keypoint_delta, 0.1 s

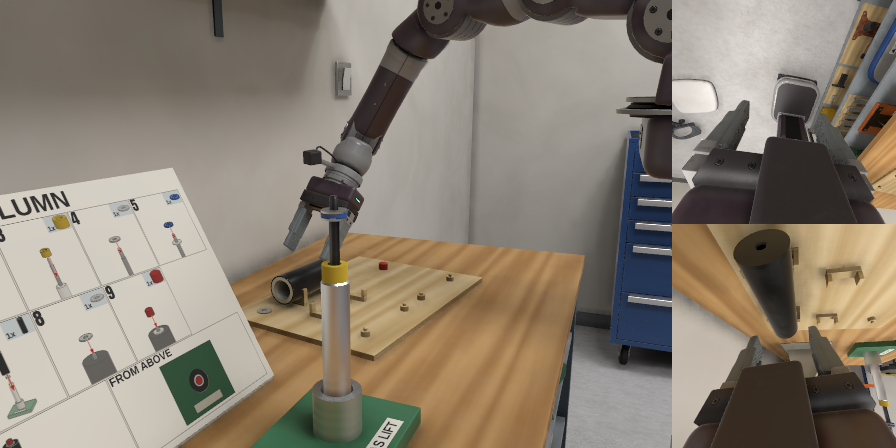R -51 260 956, -43 81 -40, 81 16 -56, 68. L 584 124 269, 0 100 0, -90 0 44, 94. Base. Camera 356, 0 22 98, 100 2 0

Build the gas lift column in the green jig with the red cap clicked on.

R500513502498498500498499500 L500500500 B500500500
